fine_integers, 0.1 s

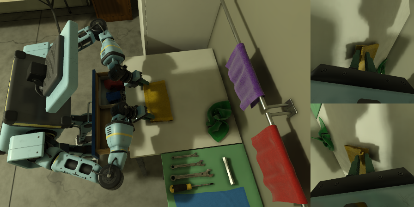R 596 -105 149, 71 0 -71, -71 -1 -71, 16. L 598 112 150, 71 -1 -71, 71 -1 71, 16. Base. Camera 558 -548 1212, 6 44 -90, 99 -16 -1
59590,-10539,14895,-17653,17591,-7355,1612,59815,11189,14961,17722,17431,7190,1604,0,0,0

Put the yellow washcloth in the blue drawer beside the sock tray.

59663,-10541,15085,-17657,17594,-7356,1611,59886,11184,15153,17724,17432,7189,1604,23,0,1
